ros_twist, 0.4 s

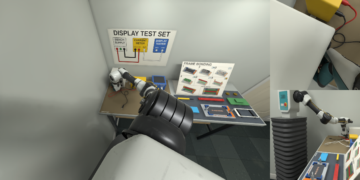R 499 -487 31, 78 5 -63, -60 -22 -77, 0, tips 15 38 105, 18 58 108, 7 45 63, -10 43 56, -22 42 51. Base. Head -62 51. Camera 25 -70 700, 30 -56 -77, -88 -47 0

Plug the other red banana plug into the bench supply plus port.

twist: {linear: {x: 0.000, y: -0.001, z: 0.001}, angular: {x: 0.00, y: 0.00, z: 0.00}}
gripper: {position: 0.000}
thumb: {thumb_x: 0.000, thumb_y: 0.000, thumb_z: 0.000}
index: {index_x: 0.000, index_y: 0.000, index_z: 0.000}
middle: {middle_x: 0.000, middle_y: 0.000, middle_z: 0.000}
ring: {ring_x: 0.000, ring_y: 0.000, ring_z: 0.000}
little: {little_x: 0.000, little_y: 0.000, little_z: 0.000}
cmd_vel: {linear: {x: 0.000, y: 0.000}, angular: {z: 0.000}}
head: {pan: 0.00, tilt: 0.00}
